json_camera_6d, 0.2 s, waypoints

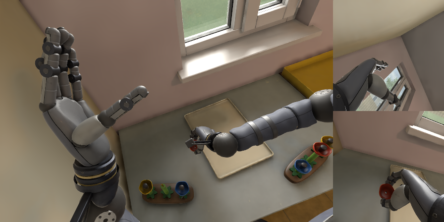R 120 141 772, -18 62 76, -8 -78 62, 44, tips 15 16 124, 24 76 125, 6 75 125, -10 42 57, -22 41 52. L -83 -53 224, 56 -78 -28, 83 55 10, 96, tips 15 12 123, 21 -106 124, 4 -106 125, -13 -107 122, -28 -104 102. Camera 811, -17 -60 -78
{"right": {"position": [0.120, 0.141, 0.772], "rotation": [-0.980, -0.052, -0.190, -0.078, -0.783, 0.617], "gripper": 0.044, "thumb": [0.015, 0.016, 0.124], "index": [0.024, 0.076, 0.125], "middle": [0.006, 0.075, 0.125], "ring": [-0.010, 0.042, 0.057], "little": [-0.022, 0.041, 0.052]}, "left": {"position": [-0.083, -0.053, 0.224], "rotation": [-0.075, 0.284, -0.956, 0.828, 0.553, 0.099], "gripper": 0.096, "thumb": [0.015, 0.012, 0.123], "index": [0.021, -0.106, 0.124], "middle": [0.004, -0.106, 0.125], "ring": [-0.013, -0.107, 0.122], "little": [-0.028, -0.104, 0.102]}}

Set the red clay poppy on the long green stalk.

{"right": {"position": [0.086, 0.162, 0.737], "rotation": [-0.960, 0.054, -0.276, -0.222, -0.750, 0.623], "gripper": 0.030, "thumb": [0.016, 0.033, 0.121], "index": [0.023, 0.066, 0.124], "middle": [0.006, 0.068, 0.123], "ring": [-0.010, 0.042, 0.056], "little": [-0.021, 0.041, 0.052]}, "left": {"position": [-0.083, -0.053, 0.224], "rotation": [-0.073, 0.283, -0.956, 0.828, 0.551, 0.100], "gripper": 0.096, "thumb": [0.015, 0.012, 0.123], "index": [0.021, -0.106, 0.124], "middle": [0.004, -0.106, 0.125], "ring": [-0.013, -0.107, 0.122], "little": [-0.028, -0.104, 0.102]}}
